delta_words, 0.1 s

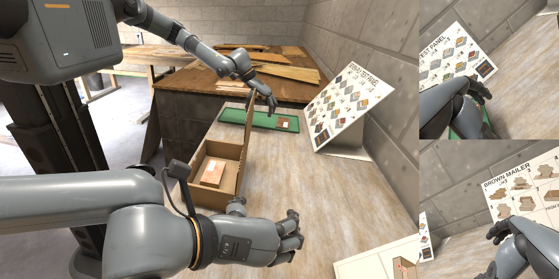R 98 300 234, 42 47 78, 88 0 -47, 70, tips 17 4 124, 28 90 125, 6 90 125, -16 90 121. L 205 346 768, 1 100 -1, -94 1 35, 72, tips 17 -2 124, 28 -91 125, 6 -91 125, -13 -40 67. Base. Camera 454, 0 53 85, 100 0 0

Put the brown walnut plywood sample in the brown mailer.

R right 0 close 1t500500500i500500500m500500500r500500500 L right 46 down 5 away 27 tipaway 0 open 1t500501500i500500500m500499500r500500500 B500500500
